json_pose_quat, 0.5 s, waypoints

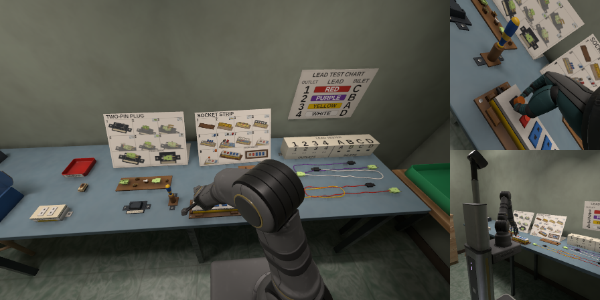R 414 236 63, 1 1 -100, 97 26 1, 6, tips 13 26 104, 13 50 105, 6 38 53. Base. Camera 22 154 725, 73 -5 -68, -7 -100 0
{"arm": {"position": [0.414, 0.236, 0.063], "rotation": [0.000, -0.609, -0.793, -0.006], "gripper": 0.006, "thumb": [0.013, 0.026, 0.104], "index": [0.013, 0.050, 0.105], "middle": [0.006, 0.038, 0.053]}, "base": [0.000, 0.000, 0.000]}

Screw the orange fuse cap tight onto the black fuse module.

{"arm": {"position": [0.412, 0.234, 0.062], "rotation": [-0.001, -0.915, -0.404, -0.001], "gripper": 0.000, "thumb": [0.014, 0.035, 0.101], "index": [0.015, 0.041, 0.102]}}
